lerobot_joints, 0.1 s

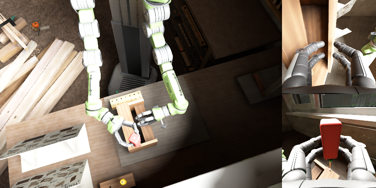R joints -21 33 29 43 81 -60 43, 704 234 1154, 39 91 -16, 92 -39 0, 35, tips 18 -22 144, 18 28 147, -18 29 147, -18 -22 144. L joints 33 -11 70 22 111 -108 115, 567 220 974, 51 -83 -24, 12 -20 97, 23, tips 19 19 147, 18 -20 146, -18 -19 146, -18 19 147. Torso joints 756. Base. Camera 888 334 2208, -37 -11 -92, -24 97 -2
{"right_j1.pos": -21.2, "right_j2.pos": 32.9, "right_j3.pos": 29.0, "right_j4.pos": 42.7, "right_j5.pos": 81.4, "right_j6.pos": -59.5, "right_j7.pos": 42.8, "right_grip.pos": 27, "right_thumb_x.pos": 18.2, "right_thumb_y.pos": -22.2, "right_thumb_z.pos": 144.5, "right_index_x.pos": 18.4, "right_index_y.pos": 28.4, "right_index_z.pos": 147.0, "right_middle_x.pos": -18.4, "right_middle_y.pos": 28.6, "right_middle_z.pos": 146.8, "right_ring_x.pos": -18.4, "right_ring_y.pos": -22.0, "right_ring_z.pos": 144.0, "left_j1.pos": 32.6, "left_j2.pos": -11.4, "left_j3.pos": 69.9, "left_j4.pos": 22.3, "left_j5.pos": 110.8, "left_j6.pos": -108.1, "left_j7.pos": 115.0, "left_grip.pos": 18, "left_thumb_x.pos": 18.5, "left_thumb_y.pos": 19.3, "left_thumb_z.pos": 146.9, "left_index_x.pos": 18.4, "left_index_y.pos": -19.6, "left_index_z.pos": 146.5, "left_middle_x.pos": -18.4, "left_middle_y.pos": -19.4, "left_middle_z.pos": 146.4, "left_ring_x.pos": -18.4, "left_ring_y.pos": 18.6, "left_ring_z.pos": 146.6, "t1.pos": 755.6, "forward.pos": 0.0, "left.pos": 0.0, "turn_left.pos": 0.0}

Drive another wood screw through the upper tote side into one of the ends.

{"right_j1.pos": -21.2, "right_j2.pos": 33.0, "right_j3.pos": 28.8, "right_j4.pos": 42.6, "right_j5.pos": 81.5, "right_j6.pos": -59.5, "right_j7.pos": 42.7, "right_grip.pos": 16, "right_thumb_x.pos": 18.2, "right_thumb_y.pos": 14.7, "right_thumb_z.pos": 124.0, "right_index_x.pos": 19.4, "right_index_y.pos": -26.7, "right_index_z.pos": 112.9, "right_middle_x.pos": -17.4, "right_middle_y.pos": -25.4, "right_middle_z.pos": 113.8, "right_ring_x.pos": -18.4, "right_ring_y.pos": 27.0, "right_ring_z.pos": 110.0, "left_j1.pos": 32.6, "left_j2.pos": -11.4, "left_j3.pos": 69.9, "left_j4.pos": 22.3, "left_j5.pos": 110.8, "left_j6.pos": -108.1, "left_j7.pos": 115.0, "left_grip.pos": 18, "left_thumb_x.pos": 18.5, "left_thumb_y.pos": 19.5, "left_thumb_z.pos": 146.9, "left_index_x.pos": 18.4, "left_index_y.pos": -19.8, "left_index_z.pos": 146.8, "left_middle_x.pos": -18.4, "left_middle_y.pos": -19.7, "left_middle_z.pos": 146.7, "left_ring_x.pos": -18.4, "left_ring_y.pos": 18.7, "left_ring_z.pos": 146.6, "t1.pos": 755.6, "forward.pos": 0.0, "left.pos": 0.0, "turn_left.pos": 0.0}
